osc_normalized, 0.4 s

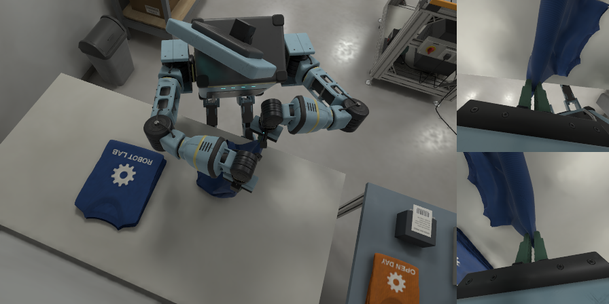R 562 -54 206, 0 -2 -100, 56 83 -2, 7. L 380 67 206, -2 -1 -100, -55 -84 2, 7. Base. Camera 855 -159 1159, -42 8 -91, 11 99 4

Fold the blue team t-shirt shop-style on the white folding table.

[0.060, -0.018, 0.346, 0.145, -0.105, -0.049, 0.89, 0.078, 0.008, 0.345, 0.138, -0.105, -0.037, 0.88, 0.000, 0.000, 0.000]
